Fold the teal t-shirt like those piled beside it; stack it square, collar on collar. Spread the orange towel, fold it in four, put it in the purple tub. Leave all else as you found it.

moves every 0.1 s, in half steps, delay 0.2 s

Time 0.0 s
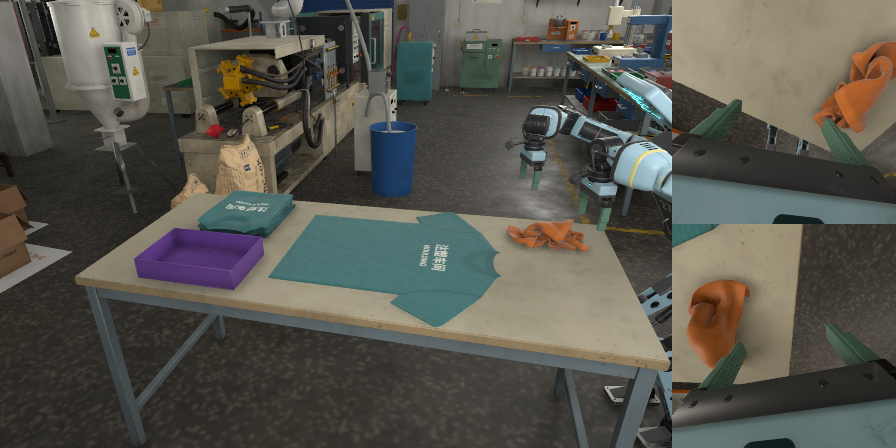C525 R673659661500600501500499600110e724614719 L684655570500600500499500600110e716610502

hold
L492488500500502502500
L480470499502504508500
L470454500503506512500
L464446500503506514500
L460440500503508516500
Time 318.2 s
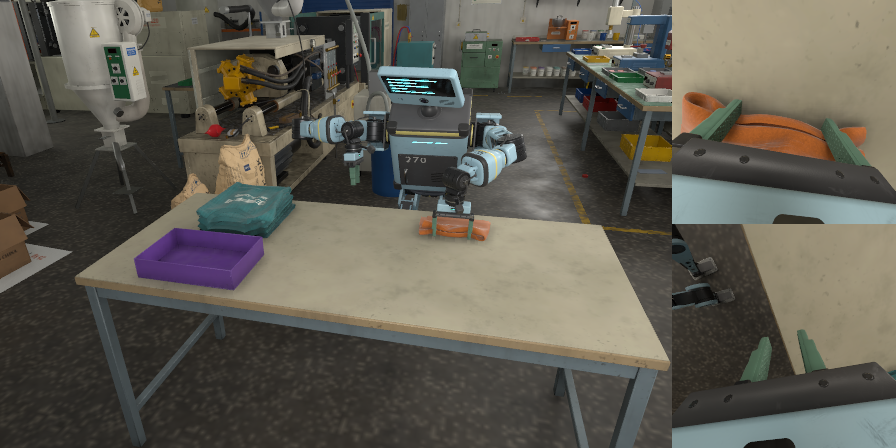C525 R516672713503599485465487407037e461628776 L599695630500600500404500527110e659629677

B499500500
B498500500
B498500500
B498500500
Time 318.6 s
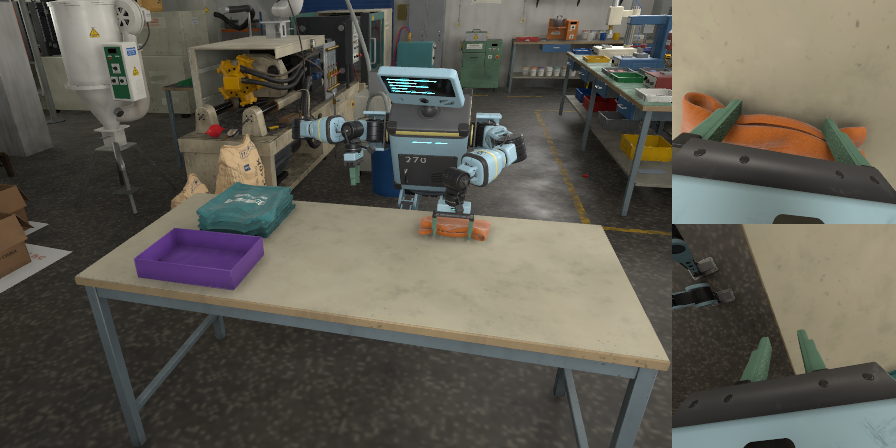C525 R516672713503599485465487407037e461628777 L599695631500600500404500527110e659629678

B497500500
B497500500
B497500500
B496500500
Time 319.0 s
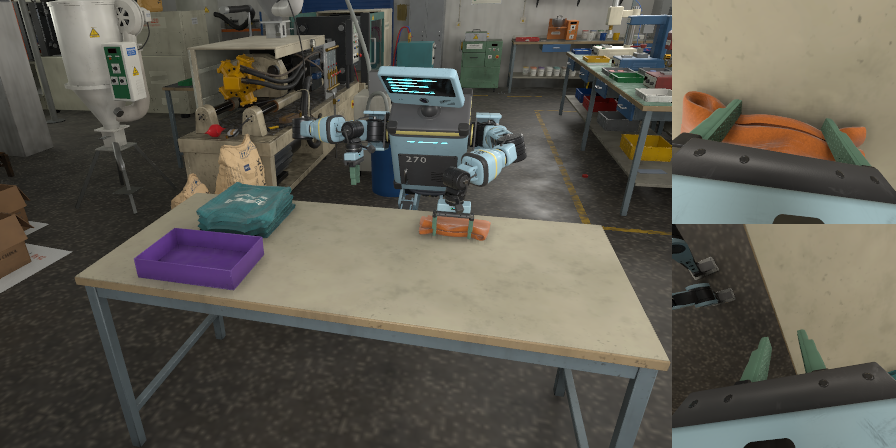C525 R517672715503599485465487407037e461628778 L600695632500600500404500527110e660629679

B496500500
B496500500
B496500500
B496500500
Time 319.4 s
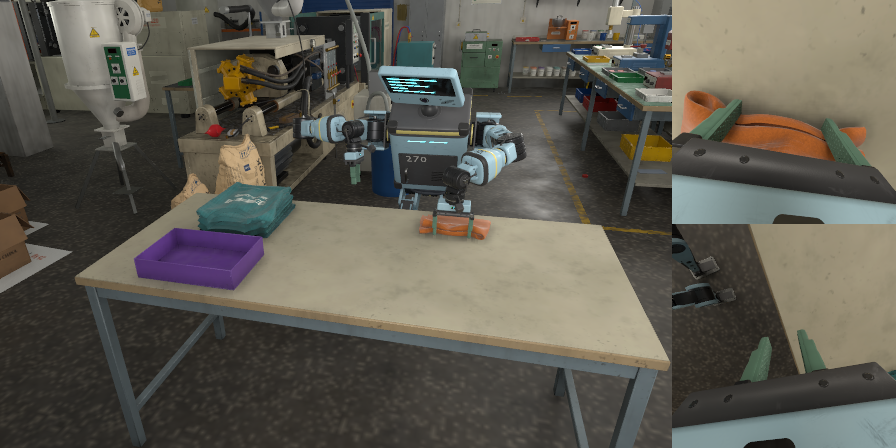C525 R517672716503599485465487407037e462628779 L600695633500600500404500527110e660629680

B495500500
B495500500
B495500500
B495500500
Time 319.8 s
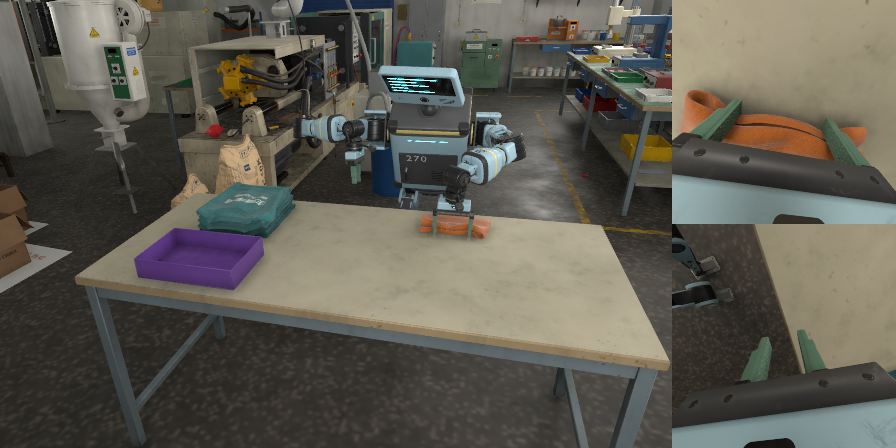C525 R518672718503599485465487407037e462628781 L601695635500600500404500527110e661629682

B495500500
B495500500
B494500500
B494500500
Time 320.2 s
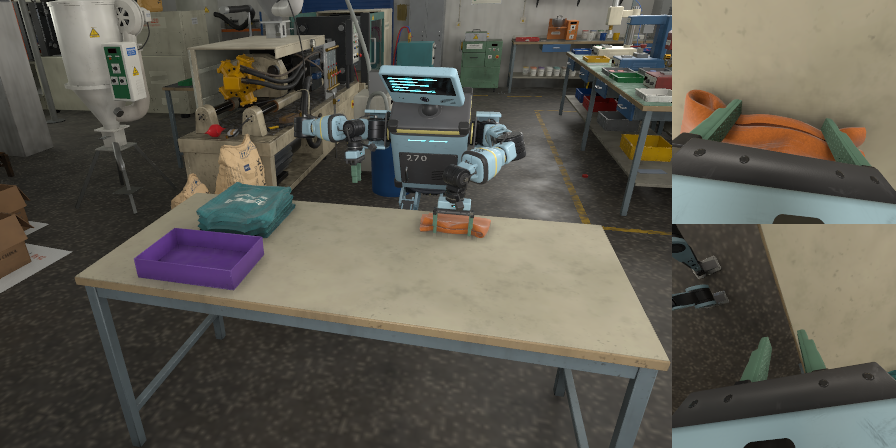C525 R518672720503599485465487407037e463628783 L601695637500600500404500527110e661629684

B495500500
B495500500
B495500500
B495500500
